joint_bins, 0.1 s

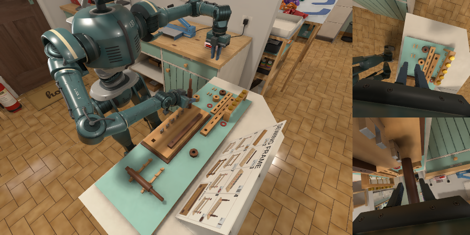R joints 65 23 -95 104 -116 23 -1, 380 142 113, 8 86 -50, -100 10 0, 42. L joints 91 79 -80 115 95 -100 -54, 376 370 241, 0 0 -100, 100 -1 0, 18. Torso joints 417. Base. Camera 762 -433 712, -43 52 -74, 78 62 -2

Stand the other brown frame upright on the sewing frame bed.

128 129 128 129 129 128 128 97 128 128 128 128 128 128 128 43 128 128 128 128
